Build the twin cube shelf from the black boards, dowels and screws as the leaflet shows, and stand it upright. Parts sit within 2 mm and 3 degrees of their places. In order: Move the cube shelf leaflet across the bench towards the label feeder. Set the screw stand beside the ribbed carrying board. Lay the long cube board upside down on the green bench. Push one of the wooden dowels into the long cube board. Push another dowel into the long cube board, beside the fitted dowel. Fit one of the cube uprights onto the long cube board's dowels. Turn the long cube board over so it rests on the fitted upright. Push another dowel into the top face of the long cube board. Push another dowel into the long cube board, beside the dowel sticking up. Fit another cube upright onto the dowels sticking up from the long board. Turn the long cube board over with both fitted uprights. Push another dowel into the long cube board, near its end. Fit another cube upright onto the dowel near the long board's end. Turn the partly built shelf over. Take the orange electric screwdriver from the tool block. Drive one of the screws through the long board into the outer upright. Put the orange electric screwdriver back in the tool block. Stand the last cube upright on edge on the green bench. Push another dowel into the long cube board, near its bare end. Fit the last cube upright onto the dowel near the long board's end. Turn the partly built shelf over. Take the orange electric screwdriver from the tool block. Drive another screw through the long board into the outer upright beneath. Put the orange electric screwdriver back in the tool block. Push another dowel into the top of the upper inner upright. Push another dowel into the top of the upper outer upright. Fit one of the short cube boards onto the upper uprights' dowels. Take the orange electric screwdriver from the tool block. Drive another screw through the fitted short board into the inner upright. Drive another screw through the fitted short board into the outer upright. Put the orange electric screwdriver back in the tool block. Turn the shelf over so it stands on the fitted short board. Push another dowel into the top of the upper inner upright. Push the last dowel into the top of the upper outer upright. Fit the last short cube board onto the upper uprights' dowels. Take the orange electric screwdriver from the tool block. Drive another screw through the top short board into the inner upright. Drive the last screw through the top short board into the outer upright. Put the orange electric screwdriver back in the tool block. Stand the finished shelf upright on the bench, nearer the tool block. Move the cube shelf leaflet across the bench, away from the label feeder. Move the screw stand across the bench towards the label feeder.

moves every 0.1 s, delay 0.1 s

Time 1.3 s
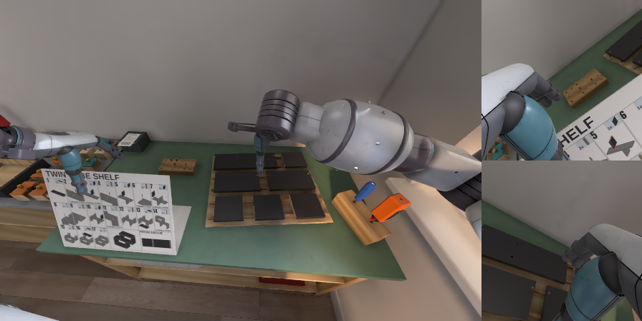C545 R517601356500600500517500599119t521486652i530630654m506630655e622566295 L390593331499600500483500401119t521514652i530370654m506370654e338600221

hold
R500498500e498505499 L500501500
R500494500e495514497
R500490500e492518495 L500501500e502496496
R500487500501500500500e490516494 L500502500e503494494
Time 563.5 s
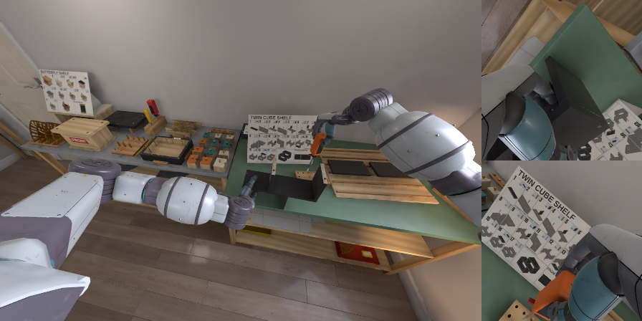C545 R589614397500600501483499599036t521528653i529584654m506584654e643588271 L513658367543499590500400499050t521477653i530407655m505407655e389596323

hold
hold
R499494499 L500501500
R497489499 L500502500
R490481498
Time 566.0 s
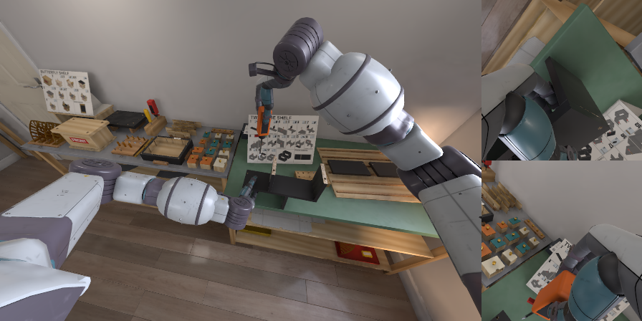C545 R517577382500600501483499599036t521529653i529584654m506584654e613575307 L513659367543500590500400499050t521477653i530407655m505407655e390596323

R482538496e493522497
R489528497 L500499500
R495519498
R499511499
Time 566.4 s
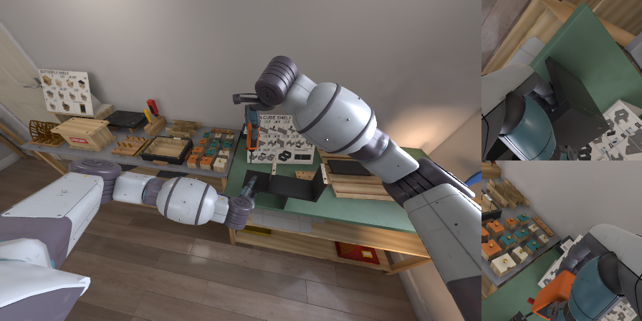C545 R508593380499600502483498599036t521528653i529584654m506584654e609585306 L513658367543500590500400499050t521477653i530407655m505407655e390596323

R500506499
hold
hold
hold
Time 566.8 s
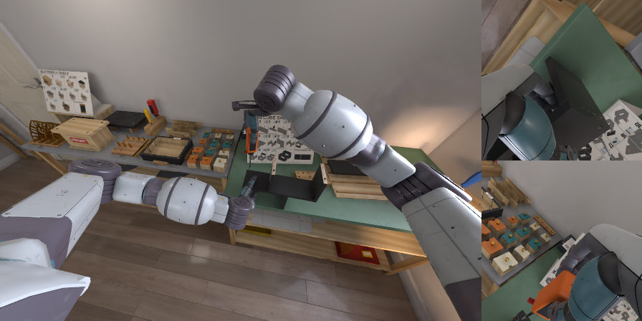C545 R508595380499600502483498599036t521528653i529584654m506584654e609586306 L513658367543500590500400499050t521477653i530407655m505407655e390596323

hold
L500500499
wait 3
R497500501500500499500t506541486m500485495
R494500501499500499500
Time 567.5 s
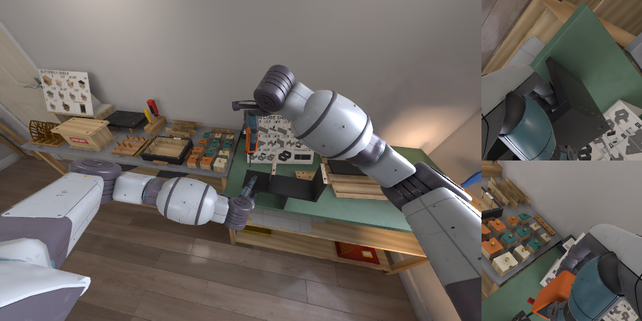C545 R508595380499600502483498599036t521528653i529584654m506584654e609586306 L513658367543500590500400499050t521477653i530407655m505407655e389596323

R492501501498499499500
R492501501
R495502501499500499500
R497502501
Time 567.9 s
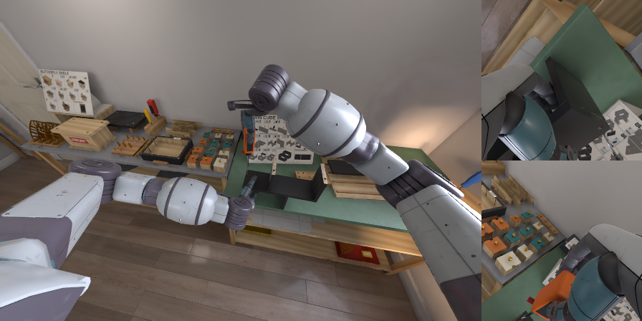C545 R505597381500600500483500598035t522528653i529584654m506584654e606586308 L513658367543500590500400499050t521477653i530407655m505407655e390597323

R499502500500500499500
hold
hold
hold
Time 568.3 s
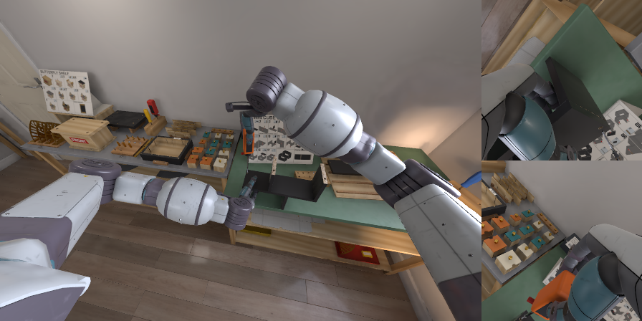C545 R505597381501600500483500598035t522528653i529584654m506584654e606586308 L513658367543500590500400499050t521477653i530407655m505407655e390597323

R500500500
R500501500
R500503500
R500503500
R500503499
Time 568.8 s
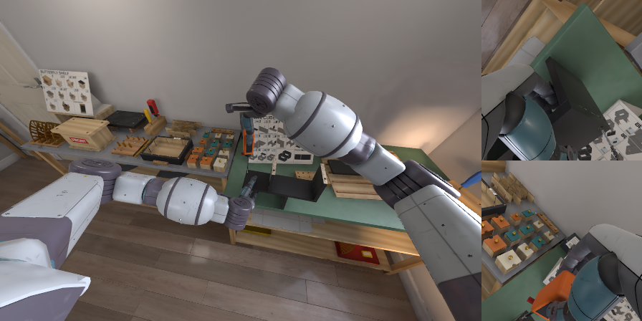C545 R505598381501600500483500598035t522528653i529584654m506584654e606586308 L513658367543500590500400499050t521477653i530407655m505407655e389596323

R500502499
R499502500t503541486
R499503500
hold
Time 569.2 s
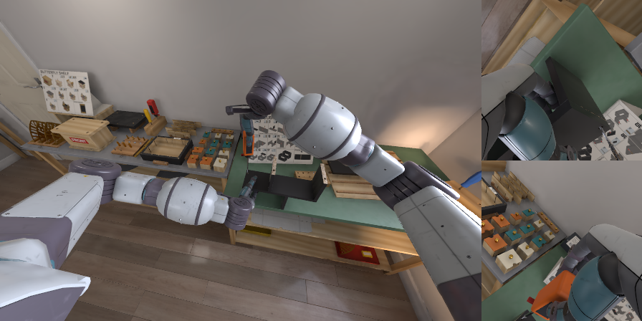C545 R505600381501600500483500598036t522528653i529584654m506584654e606587307 L513658367543500590500400499050t521477653i530407655m505407655e389596323

hold
hold
R501501500
R501504499
R501505499
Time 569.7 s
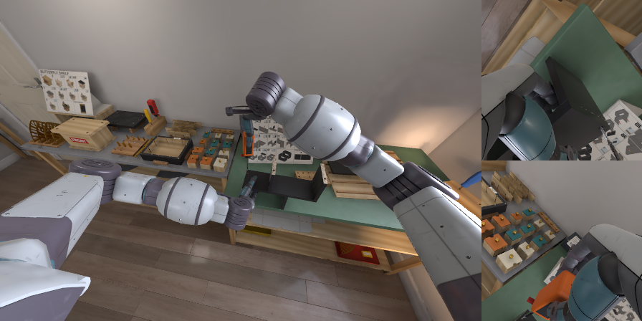C545 R505601381501600500483500598036t522528653i529584654m506584654e606588307 L513658367543500590500400499050t521477653i530407655m505407655e390596323

R500505500
R500505500
R500505500
R500506499
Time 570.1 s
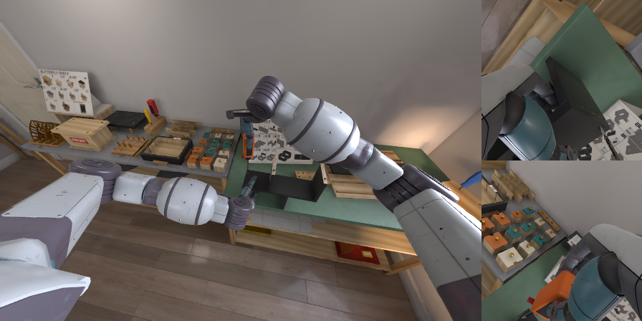C545 R505603381501600500483500598035t522528653i529584654m506584654e606589306 L513658367543499590500400499050t521477653i530407655m505407655e389596323

R500509500
R501510500 L500501500
R501512501
R501513501
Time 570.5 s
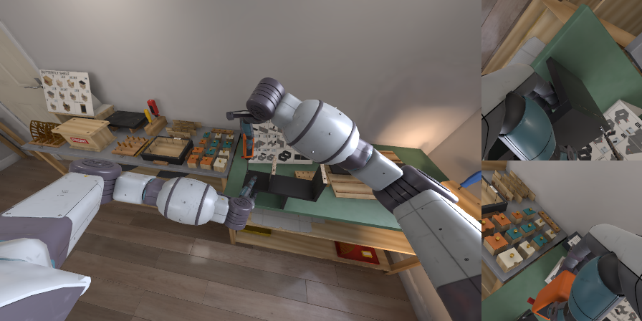C545 R505604382501600501482500598035t521528653i529584654m506584654e606590307 L513659367543499590500400499050t521477653i530407655m505407655e390597323

hold
hold
hold
hold
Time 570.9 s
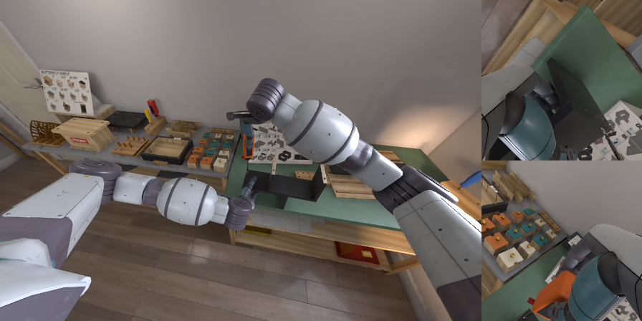C545 R505604382501600501482500598035t520528653i529584654m506584654e606590307 L513659367543500590500400499050t521477653i530407655m505407655e390597323

hold
hold
hold
L500499503
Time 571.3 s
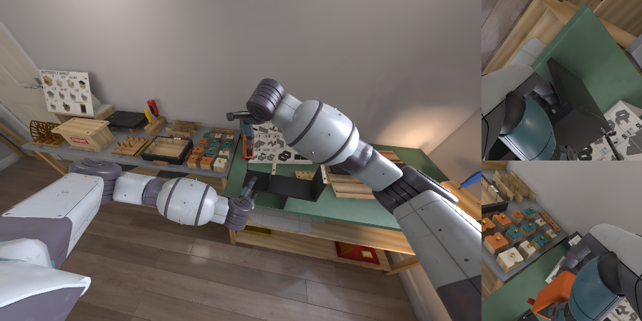C545 R505604381501600500482500598036t519529653i529584654m506585654e606590307 L513659367543500590500400499050t521477653i530407655m505407655e390597323

L500498504
hold
hold
hold
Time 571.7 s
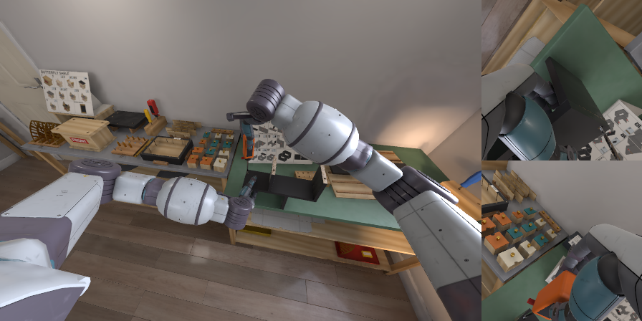C545 R505604381501600500482500598036t519529653i529584654m506585654e606590306 L513658367543499590500400499050t521477653i530407655m505407655e389596323

hold
hold
R501511500
R501513500
